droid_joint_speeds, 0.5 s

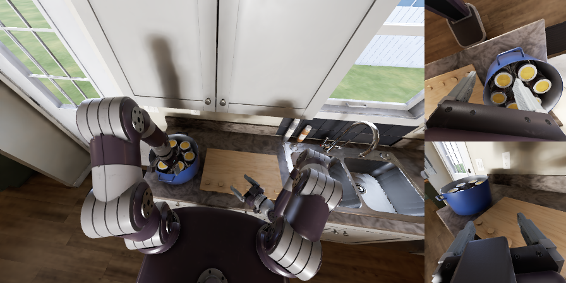R joints 27 69 34 119 -67 -90 -40, 336 -100 166, 68 69 -26, 71 -71 0, 94. L joints 14 2 39 115 0 24 -44, 334 258 260, 1 1 -100, 51 86 1, 81. Torso joints 946. Base. Camera 16 8 906, 62 8 -78, 12 -99 0

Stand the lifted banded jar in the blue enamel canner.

[0.01, 0.00, 0.00, 0.00, -0.01, 0.00, 0.00, 0.00, -0.01, -0.02, 0.00, 0.02, 0.00, 0.00, 0.01, 0.14, 0.000, 0.000, 0.000, 0.000]
